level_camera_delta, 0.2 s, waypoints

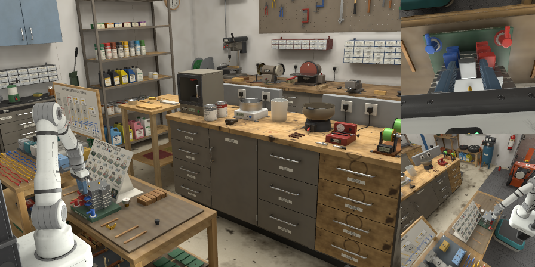R -648 805 1725, 3 100 2, -72 1 70, 38. Base. Camera 954, -1 29 96, 100 5 0

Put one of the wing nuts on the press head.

R501483499500503500500 B500500500
